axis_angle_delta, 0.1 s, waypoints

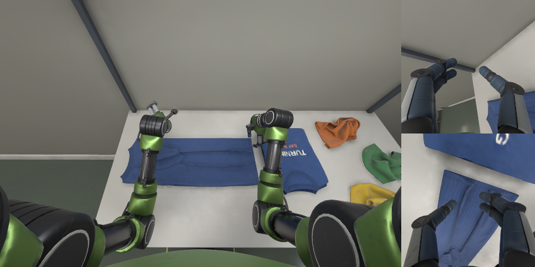R 517 -262 920, -7 -4 -100, -91 -41 8, 41, tips 0 -30 145, 12 28 146, -12 28 146. L 615 203 1027, 88 34 -33, -14 -47 -87, 41, tips 0 29 145, 12 -28 147, -12 -29 146. Base. Head 0 57. Camera 103 0 1622, 54 0 -84, 0 -100 0

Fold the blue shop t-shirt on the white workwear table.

right position: 0.2 0.4 0.0; rotation: 0.16 -0.12 0.98 3.5; gripper: 4.1; thumb: 0.0 0.0 0.0; index: 0.0 0.0 0.0; middle: 0.0 0.0 0.0
left position: 0.5 -3.5 1.0; rotation: 0.69 -0.03 -0.72 20.2; thumb: 0.0 0.0 0.0; index: 0.0 -0.1 0.0; middle: 0.0 0.0 0.0
base: 0.0 0.0 0.0
head: -0.5 0.1
